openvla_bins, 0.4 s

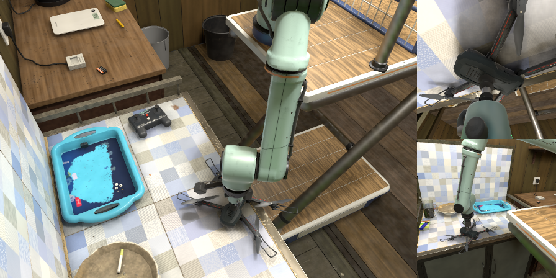R 70 190 915, 0 68 74, -28 -71 65, 0. Camera 1533, 0 -67 -74

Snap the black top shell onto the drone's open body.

128 126 125 128 128 128 0
